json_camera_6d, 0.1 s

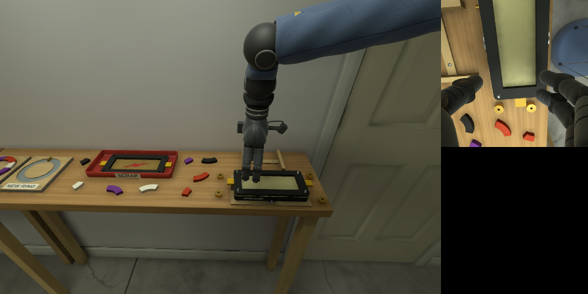R 98 61 670, 1 82 57, -17 56 -81, 81, tips 0 -59 177, 15 46 178, -15 44 178. Base. Head 2 35. Camera 1414, 0 -82 -58
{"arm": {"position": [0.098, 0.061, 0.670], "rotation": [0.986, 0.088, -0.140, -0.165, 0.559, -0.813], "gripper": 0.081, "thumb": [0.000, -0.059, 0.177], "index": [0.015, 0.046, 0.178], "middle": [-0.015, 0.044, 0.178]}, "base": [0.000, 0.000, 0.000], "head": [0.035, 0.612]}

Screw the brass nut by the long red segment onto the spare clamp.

{"arm": {"position": [0.072, 0.055, 0.680], "rotation": [0.976, 0.120, -0.180, -0.216, 0.559, -0.801], "gripper": 0.062, "thumb": [0.000, -0.049, 0.177], "index": [0.015, 0.034, 0.178], "middle": [-0.015, 0.032, 0.178]}, "base": [0.000, 0.000, 0.000], "head": [0.033, 0.613]}
